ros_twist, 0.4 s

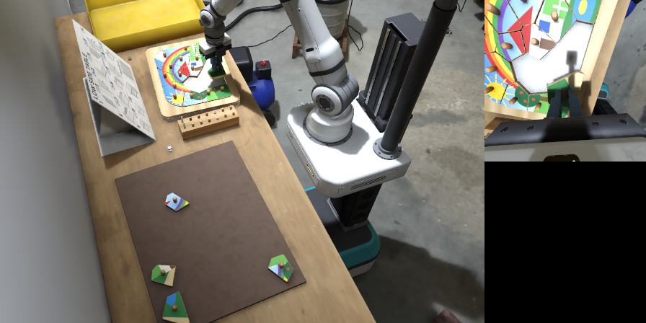R 313 -414 953, 0 0 -100, -96 -26 0, 11. Base. Camera 652 827 2078, -20 -56 -80, -94 34 -1

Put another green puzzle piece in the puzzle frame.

twist: {linear: {x: 0.001, y: -0.002, z: -0.012}, angular: {x: 0.00, y: 0.01, z: -0.01}}
gripper: {position: 0.000}
cmd_vel: {linear: {x: 0.000, y: 0.000}, angular: {z: 0.000}}
